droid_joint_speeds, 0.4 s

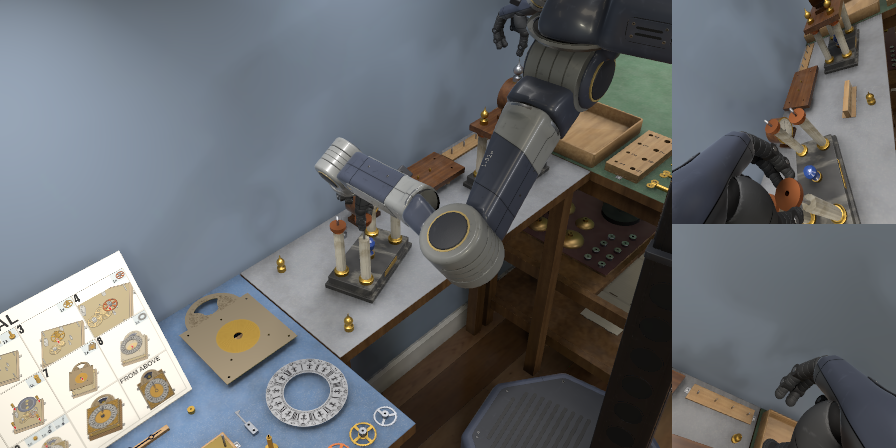R joints 90 84 -106 120 44 -59 65, 416 -363 1133, 0 0 -100, 93 -36 0, 42, tips 14 18 124, 24 75 125, 6 75 125, -10 40 66, -22 39 59. L joints 81 59 -101 93 88 -58 -56, 424 256 1029, 1 0 -100, -46 89 -1, 27, tips 15 -25 124, 24 -67 125, 6 -67 125, -10 -42 56, -22 -42 51. Torso joints 795. Base. Camera -210 1108 1889, 49 -60 -63, -80 -59 -7

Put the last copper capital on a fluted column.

[0.00, 0.00, 0.00, 0.00, 0.00, 0.00, 0.00, 0.56, 0.000, 0.000, 0.000, 0.000, 0.000, 0.000, 0.000, 0.000, 0.000, 0.000, 0.000, 0.000, 0.000, 0.000, 0.000, 0.00, -0.04, -0.03, -0.05, -0.02, 0.03, -0.05, 0.87, 0.000, 0.000, 0.000, 0.000, 0.000, 0.000, 0.000, 0.000, 0.000, 0.000, 0.000, 0.000, 0.000, 0.000, 0.000, 0.000, 0.000, 0.000, 0.000]
